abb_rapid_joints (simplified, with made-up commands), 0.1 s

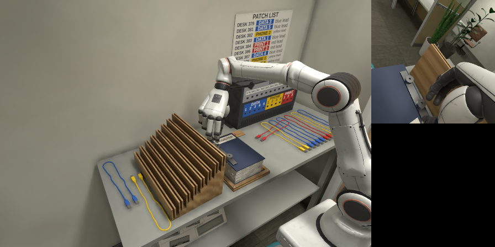R joints -13 24 75 -6 117 -153, 546 229 156, 1 0 -100, -58 81 -1, 33, tips 21 39 177, 34 93 178, 9 94 178, -14 57 94, -30 55 85. Torso joints 345. Base. Camera -99 695 705, 76 -37 -53, -45 -89 -1
MoveAbsJ [-12.8,23.8,74.9,-5.6,117.3,-153.2], v10, fine, tool0;
g_MoveTo 32.9;
Set_thumb [21.5,39.2,176.9];
Set_index [34.0,93.2,177.8];
Set_middle [8.7,93.6,178.0];
Set_ring [-14.3,57.3,94.1];
Set_little [-30.5,55.5,85.1];
Set_torso [344.5];
Set_base [0.0,0.0,0.0];

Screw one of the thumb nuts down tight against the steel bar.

MoveAbsJ [-14.7,26.0,73.1,-10.5,122.8,-161.3], v200, fine, tool0;
g_MoveTo 33.2;
Set_thumb [21.3,39.4,177.2];
Set_middle [9.4,93.5,177.5];
Set_ring [-14.4,57.3,94.2];
Set_little [-30.1,55.5,85.2];
Set_base [0.0,0.2,0.0];
